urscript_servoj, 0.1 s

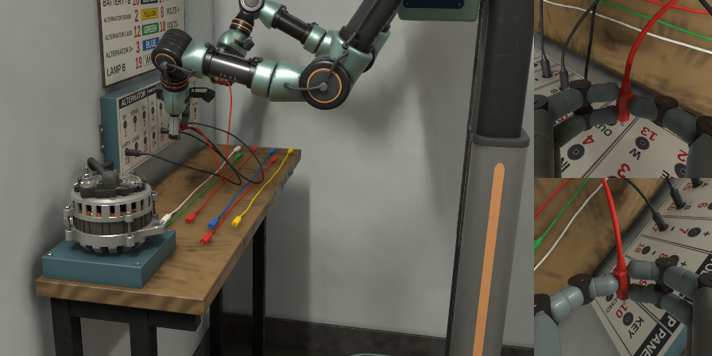R joints 22 13 95 37 -96 -42, 584 -214 223, 31 40 -86, 56 65 51, 7, tips 0 -12 129, 12 11 130, -12 11 130. L joints 25 -4 79 30 -91 -76, 587 80 161, 17 -55 -81, -11 81 -58, 7, tips 0 13 129, 12 -11 130, -12 -11 130. Torso joints 819. Base. Camera 82 1459 501, 20 -93 -30, -98 -22 1
servoj([0.3830, 0.2214, 1.6621, 0.6402, -1.6776, -0.7283]) # right
rq_move(242) # right
set_thumb([0.000, -0.012, 0.129]) # right
set_index([0.012, 0.011, 0.130]) # right
set_middle([-0.012, 0.011, 0.130]) # right
servoj([0.4306, -0.0667, 1.3726, 0.5237, -1.5835, -1.3216]) # left
rq_move(242) # left
set_thumb([0.000, 0.013, 0.129]) # left
set_index([0.012, -0.011, 0.130]) # left
set_middle([-0.012, -0.011, 0.130]) # left
set_torso([0.819])
set_base([0.000, 0.000, 0.0000])

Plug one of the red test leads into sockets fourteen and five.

servoj([0.3887, 0.2387, 1.6692, 0.7000, -1.6782, -0.7529]) # right
rq_move(255) # right
set_thumb([0.000, 0.003, 0.118]) # right
set_index([0.012, -0.002, 0.123]) # right
set_middle([-0.012, -0.003, 0.122]) # right
servoj([0.4899, -0.0988, 1.2085, 0.5229, -1.4973, -1.4348]) # left
rq_move(255) # left
set_thumb([0.000, -0.002, 0.118]) # left
set_index([0.012, 0.003, 0.122]) # left
set_middle([-0.012, 0.003, 0.123]) # left
